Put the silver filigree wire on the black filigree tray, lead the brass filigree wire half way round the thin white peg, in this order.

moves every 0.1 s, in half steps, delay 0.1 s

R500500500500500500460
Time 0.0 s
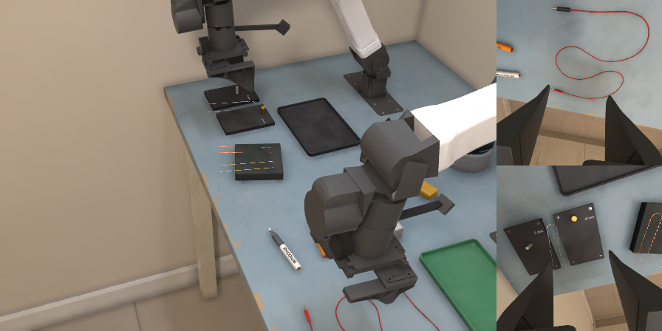C540 R498665519503600500534499406075 L547665380501600501534501406075

R493508511500502500460
R481522524500506500460
R471540540502510500473
R465556555502514499500
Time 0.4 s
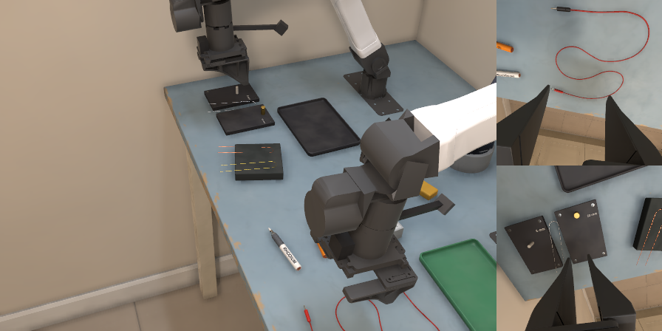C540 R496667521501600500531499405014 L547665380501600501534501406075

R467570558502518499500
R472578555500520498500
R480574545500518498500
R488560532500512498500
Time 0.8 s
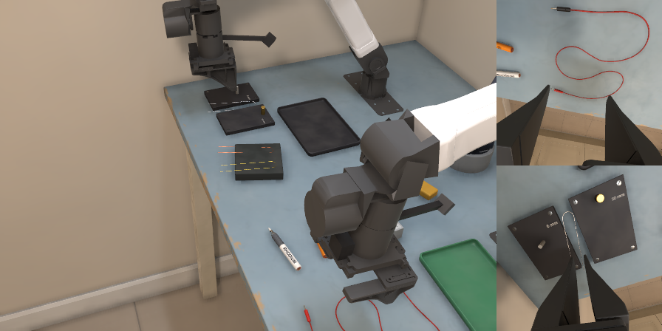C540 R490678531500600500521500402014 L547665380501600501534501406075

R496542517502508499500
hold
R502516507
hold
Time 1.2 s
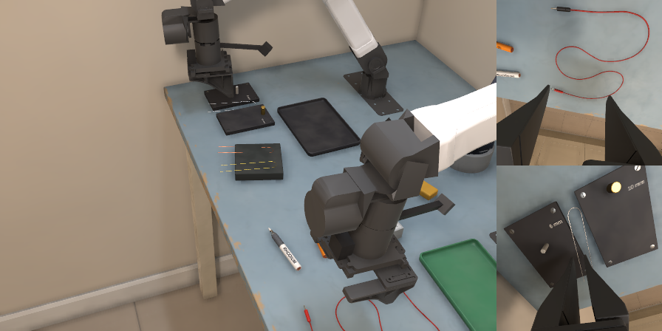C540 R488683534499600500517500401014 L547665380501600501534501406075

hold
R489512503502502499500
R468510504501500502500
R459518506503500505500
R467530506505498505500
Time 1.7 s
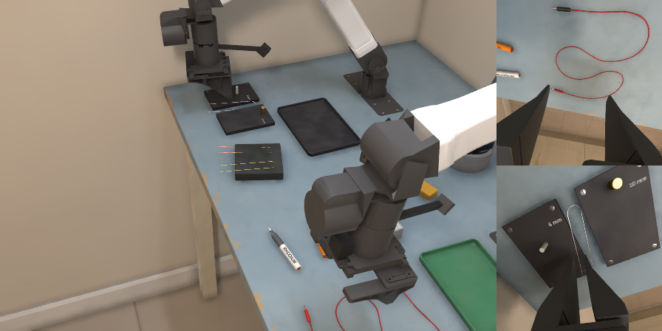C540 R486684534500600501517501401014 L547665380501600501534501406075

R483540504
R493542504502500500500
R502536507
R507526504
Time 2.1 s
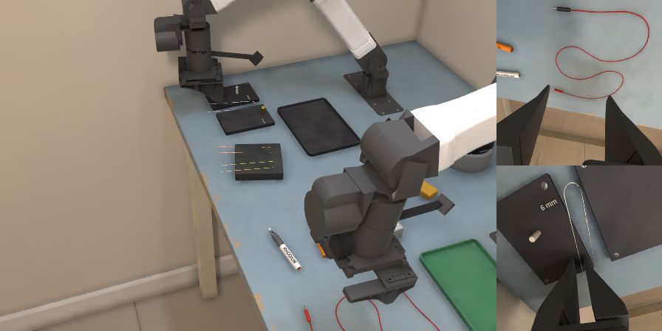C540 R482689534496600502517503402014 L547665380501600501534501406075

hold
hold
R509526506503500495486
hold
hold
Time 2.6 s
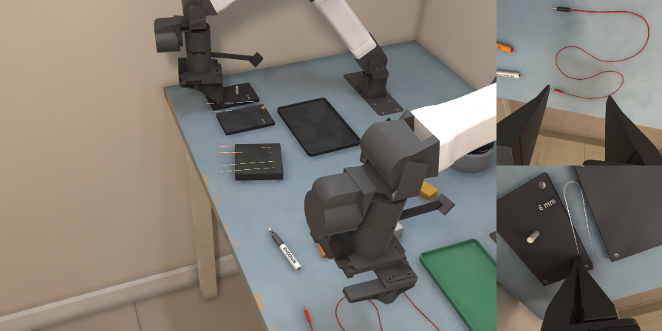C540 R482689534496600502518503402000 L547665380501600501534501406075

hold
R505518505
R499492506502500499500
R490462506501500502500
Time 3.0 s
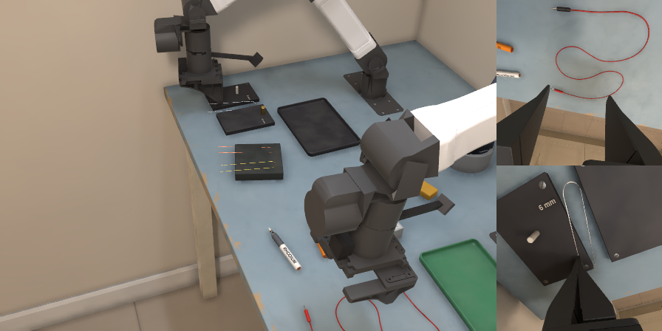C540 R482689534496600502517502402000 L547665380501600501534501406075

R489440501500500506500
R492428500
R500428500
R502432499
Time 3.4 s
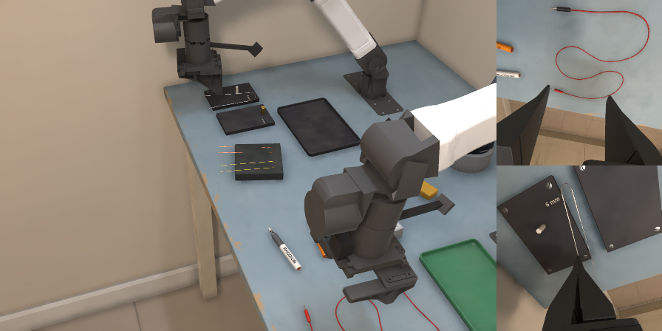C540 R482681533497600502518502402000 L547665380501600501534501406075

R500450498
hold
R496480499
hold
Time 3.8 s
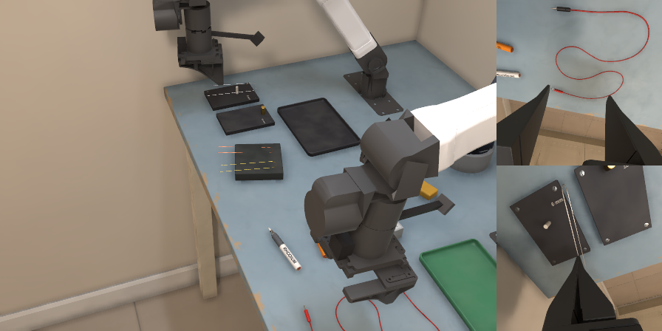C540 R483675533496600502517502402000 L547665380501600501534501406075

hold
hold
hold
hold
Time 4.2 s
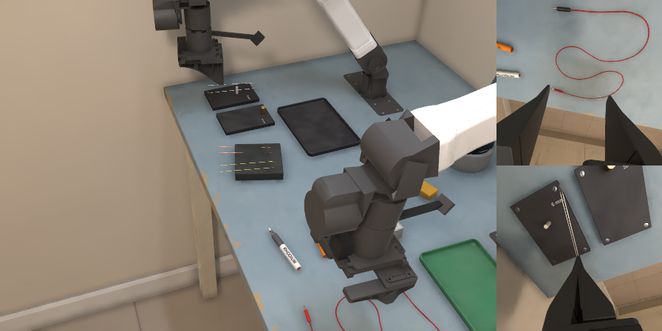C540 R483675533496600502518502402000 L547665380501600501534501406075

hold
hold
hold
hold
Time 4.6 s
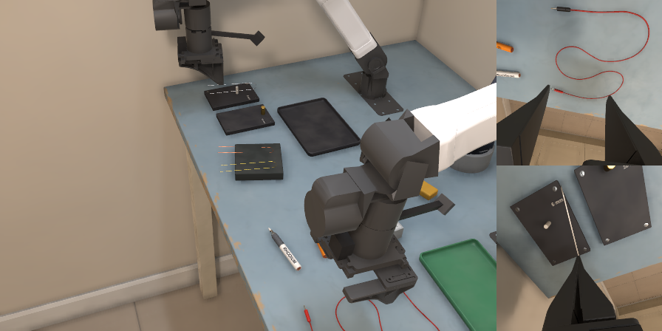C540 R483675533496600502518502402000 L547665380501600501534501406075

hold
hold
hold
hold
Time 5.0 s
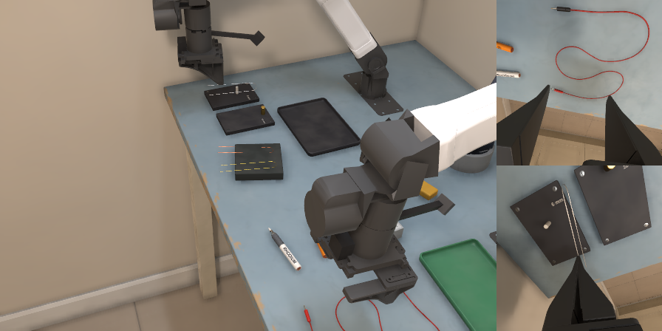C540 R483675533496600502518502402000 L547665380501600501534501406075

hold
hold
hold
hold
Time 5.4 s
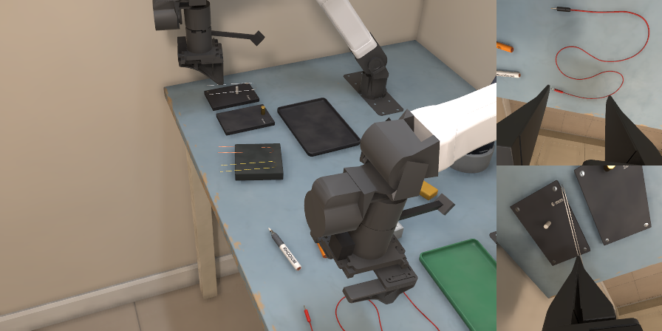C540 R483675533496600502518502402000 L547665380501600501534501406075

hold
hold
R519486490501508504500
R540488481499518504500
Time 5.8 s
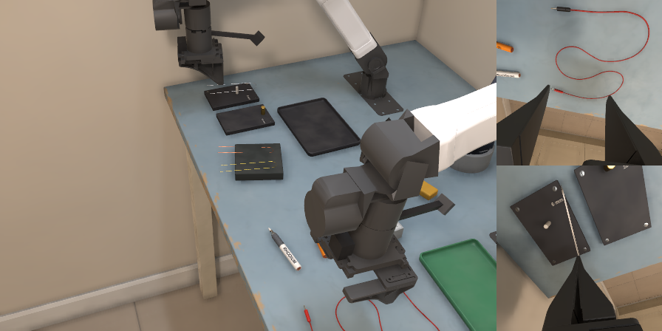C540 R483675533495600502517502402000 L547665380501600501534501406075

R569488472499528504500
R583488467500536502500
R590490461500540502500
R589496459500540502500
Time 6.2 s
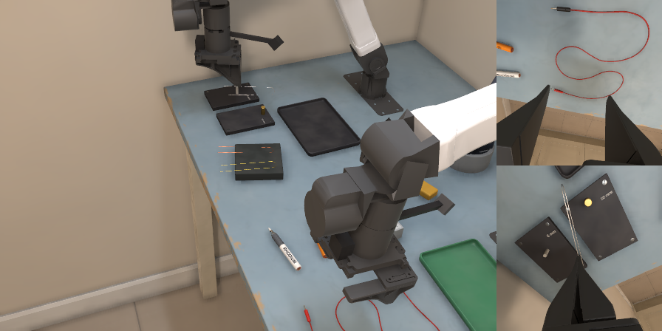C540 R495674528495600502498502400000 L547665380501600501534501406075

R589502459497540503500
R589506459497540503500
R590506461497540503500
R594510462500540502500
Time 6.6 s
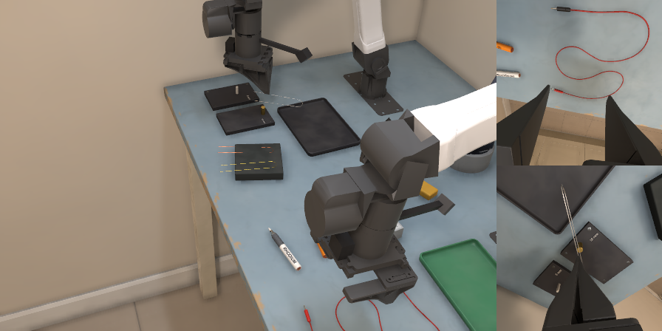C540 R512674520496600502472500404000 L547665380501600501534501406075

R595522466500540502500
R589534473498540501500
R574540486498536501500
R554542499500528502500
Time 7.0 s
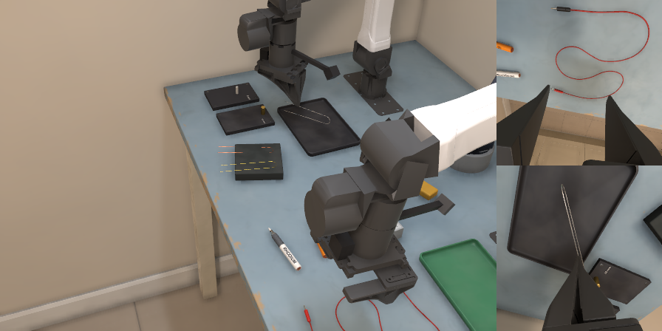C540 R529679513496600502448499414000 L547665380501600501534501406075

R534544513500516502500
R523544522
R515538520
R508530517
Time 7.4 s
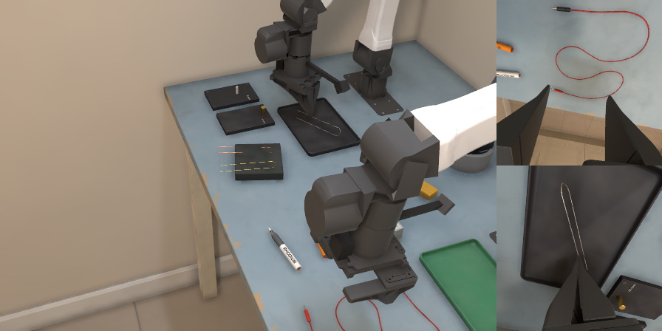C540 R535687516496600502441499420000 L547665380501600501534501406075

R503518511
hold
hold
hold
R501512502
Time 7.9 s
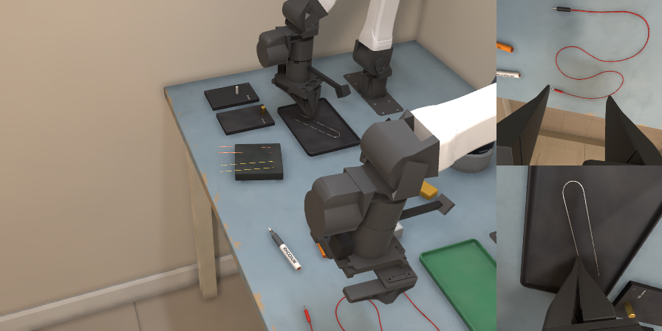C540 R536690517496600502440499420000 L547665380501600501534501406075

R502520500502500499500
R502518500
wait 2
R500512502
R498510501503502497512
hold
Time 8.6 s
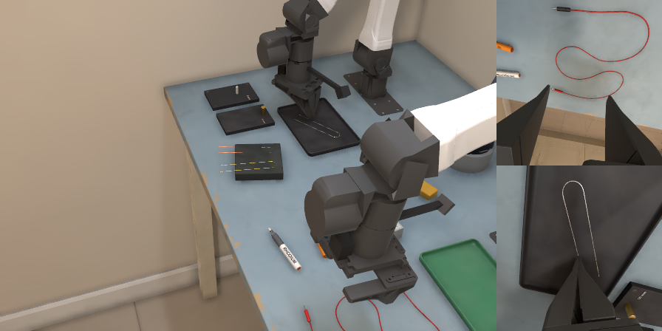C540 R536690517496600502440499420000 L547665380501600501534501406075

R500508500
hold
hold
R498510501
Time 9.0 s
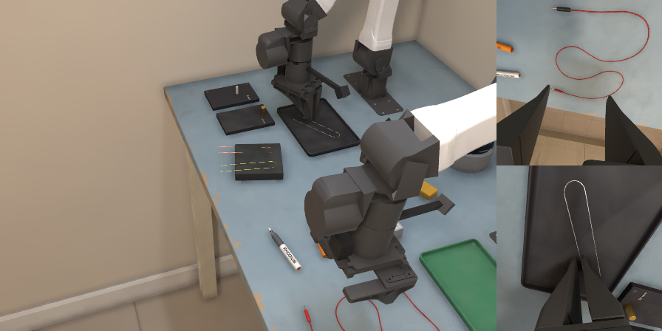C540 R536690517497600502440500420012 L547665380501600501534501406075

R496504499
R493476494499500504500
R486446488499498506505
R474430471499486506500
R461430451499474504500
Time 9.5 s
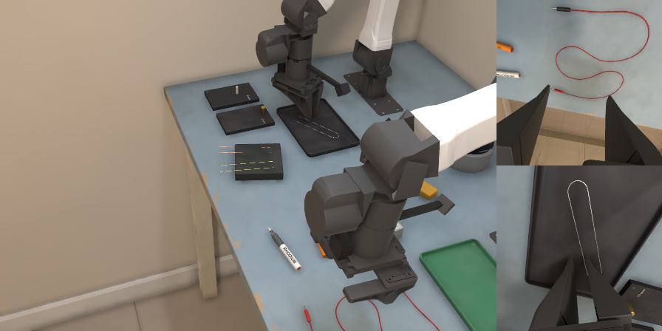C540 R536687516497600503441501419017 L547665380501600501534501406075

R450446436502464500500
R444466430504462499500
R443480426505460497500
R445488426503460497500
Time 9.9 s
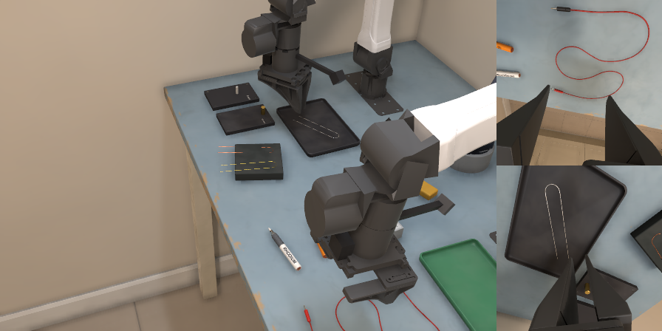C540 R527677506495600502457499410017 L547665380501600501534501406075

R441492425503460497500
R439498425502460499500
R439504423502460499500
R442510421503460497500
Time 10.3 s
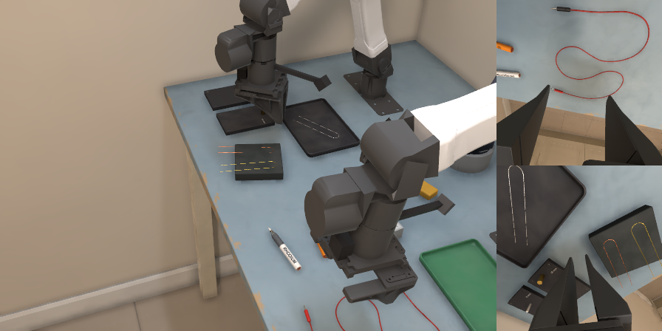C540 R516675492496600501481501402017 L547665380501600501534501406075

R443518424505460497500
R446522428505462497500
R459528444503472497500
R474530463502484499500
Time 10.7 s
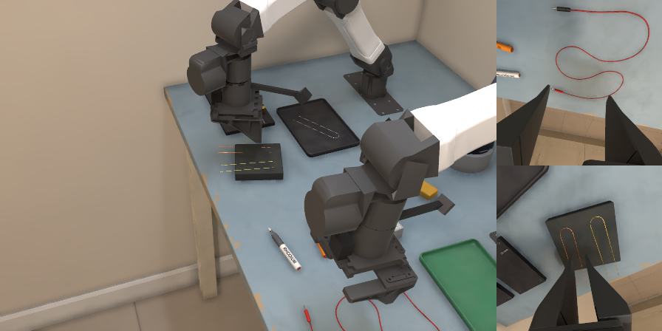C540 R504677478496600501505501400017 L547665380501600501534501406075

R490524483
hold
hold
hold
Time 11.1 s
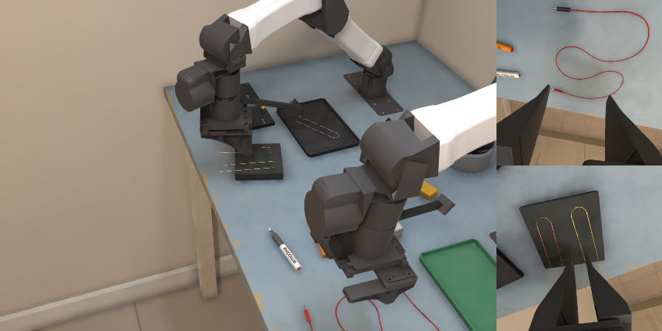C540 R500680473495600501511501401017 L547665380501600501534501406075

R507520496501494496500
R508534494500490494500
R509546496498488491500
R508550500501488490500
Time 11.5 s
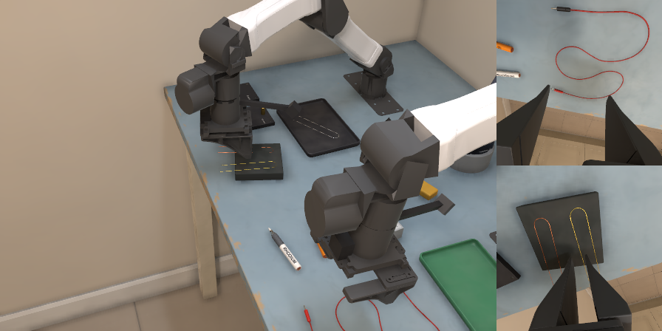C540 R500682472496600499514500401017 L547665380501600501534501406075

R508544500
R508538500
hold
R505524503501498496500
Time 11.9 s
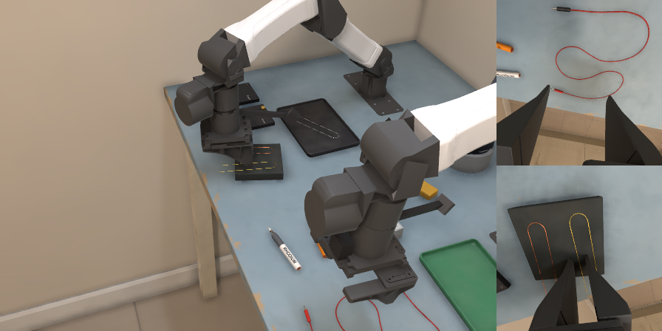C540 R500686472498600499518499402017 L547665380501600501534501406075

hold
hold
R508524502501498496483
hold
hold
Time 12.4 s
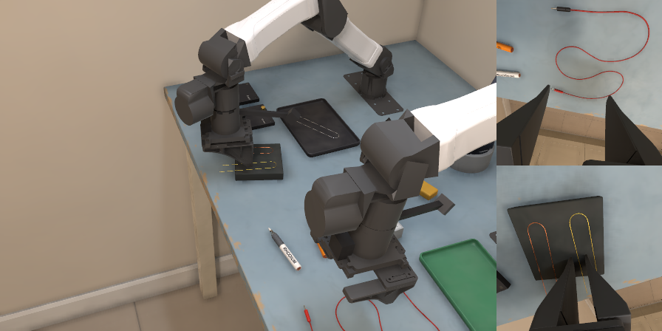C540 R500686472498600498517499402007 L547665380501600501534501406075

R507524504503498495500
R505508503
R501482502503498497500
R498454501500498498500
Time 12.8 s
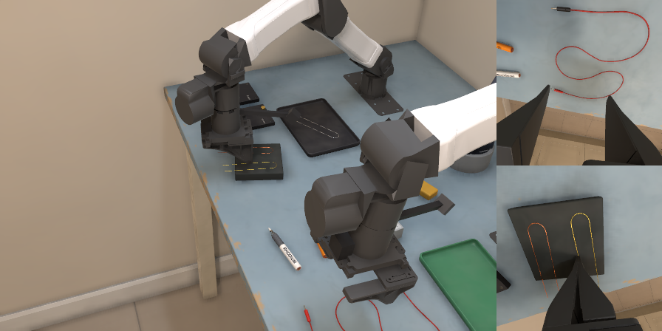C540 R501686472498600499517499402000 L547665380501600501534501406075

R490436506498500501500
R493448511
R496472509
hold
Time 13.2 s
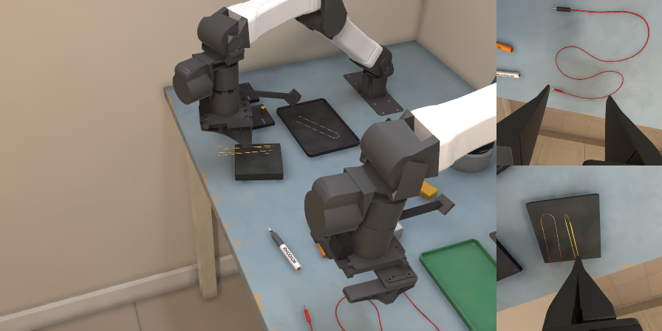C540 R500675473497600498517498402000 L547665380501600501534501406075

hold
hold
hold
hold
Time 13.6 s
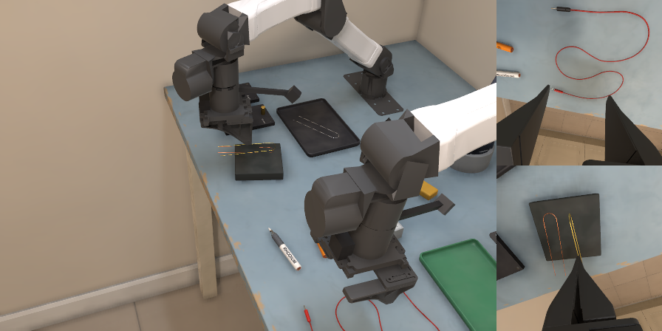C540 R500674473497600498517498402000 L547665380501600501534501406075

hold
hold
hold
hold
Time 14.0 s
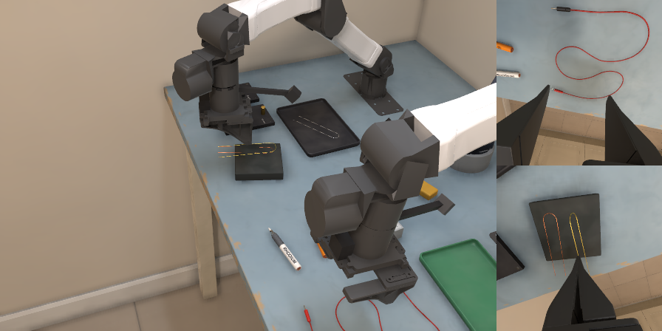C540 R500674473497600498517498402000 L547665380501600501534501406075

hold
hold
hold
hold
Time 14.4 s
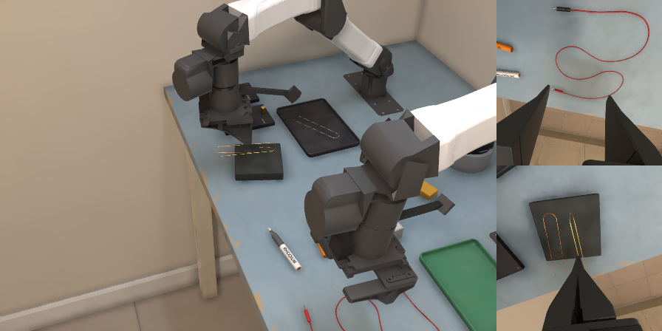C540 R500674473497600498517498402000 L547665380501600501534501406075

hold
hold
hold
hold
